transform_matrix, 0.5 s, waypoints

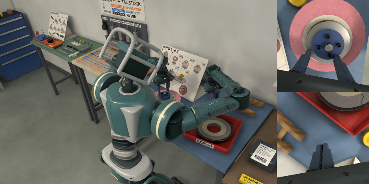R 552 -154 118, 22 -5 -97, -82 53 -21, 4. L 393 125 141, -2 0 -100, -94 33 1, 54. Base. Camera -505 -693 1007, 53 63 -57, 70 -70 -13
right matrix: -0.529 -0.818 0.223 0.552 -0.844 0.534 -0.045 -0.154 -0.082 -0.213 -0.974 0.118; gripper: 0.004
left matrix: -0.333 -0.943 -0.015 0.393 -0.943 0.333 -0.003 0.125 0.008 0.013 -1.000 0.141; gripper: 0.054
base: 0.000 0.000 0.000

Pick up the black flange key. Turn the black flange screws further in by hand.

right matrix: -0.259 -0.916 0.306 0.534 -0.964 0.266 -0.018 -0.154 -0.065 -0.300 -0.952 0.133; gripper: 0.000
left matrix: -0.334 -0.943 -0.010 0.358 -0.943 0.334 -0.001 0.098 0.005 0.008 -1.000 0.141
